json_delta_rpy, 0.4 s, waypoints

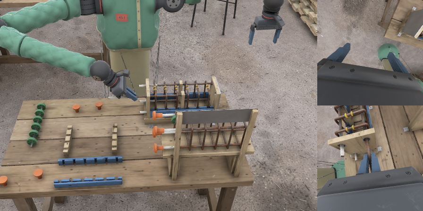R 690 -15 154, 3 67 -74, 100 -5 0, 9. L 556 605 330, 0 0 -100, 0 -100 0, 110. Base. Camera 1837 -66 1154, -73 10 -68, 13 99 2

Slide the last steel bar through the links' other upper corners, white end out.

{"right": {"position": {"x": 1.7, "y": 32.3, "z": 1.0}, "rotation": {"roll": 0.2, "pitch": 0.0, "yaw": 0.0}, "grip": 0.00}, "left": {"position": {"x": -0.1, "y": 0.2, "z": -0.5}}, "base": {"forward": 0.0, "left": 0.2, "turn_left": 0.0}}
